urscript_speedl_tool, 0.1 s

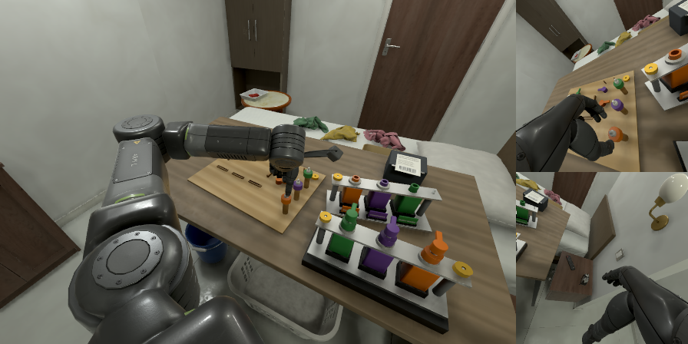R 484 210 -149, 0 100 0, 81 0 59, 96, tips 15 -12 123, 21 106 124, 4 106 125, -13 107 122, -28 104 102. L 75 423 470, 0 100 0, -8 0 -100, 41, tips 15 -18 125, 24 -75 126, 6 -75 125, -10 -40 66, -21 -39 60. Base. Head 54 37. Camera 1401, -2 62 78, 100 3 0

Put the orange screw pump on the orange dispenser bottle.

speedl(in_tool([0.000, 0.000, 0.000, 0.00, 0.00, 0.00]), a=5) # right
rq_move(0) # right
set_thumb([0.000, 0.000, 0.000]) # right
set_index([0.000, 0.000, 0.000]) # right
set_middle([0.000, 0.000, 0.000]) # right
set_ring([0.000, 0.000, 0.000]) # right
set_little([0.000, 0.000, 0.000]) # right
speedl(in_tool([-0.011, 0.007, 0.047, 0.00, 0.00, 0.00]), a=5) # left
rq_move(145) # left
set_thumb([0.000, 0.000, 0.000]) # left
set_index([0.000, 0.000, 0.000]) # left
set_middle([0.000, 0.000, 0.000]) # left
set_ring([0.000, 0.000, 0.000]) # left
set_little([0.000, 0.000, 0.000]) # left
set_base([0.000, 0.000, 0.00])
set_head([0.00, 0.00])
